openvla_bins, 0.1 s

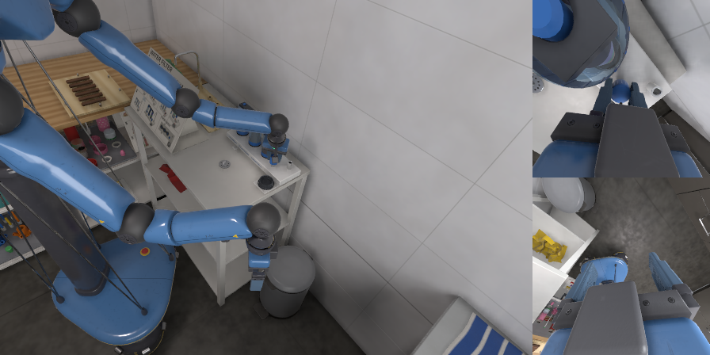R -29 245 837, -11 69 72, 4 73 -69, 94. L 34 -84 1275, -3 45 89, 97 24 -8, 32. Base. Camera 931, 11 -69 -72

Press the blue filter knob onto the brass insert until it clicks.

128 128 128 128 128 128 255 128 129 129 128 128 128 56 128 128 128
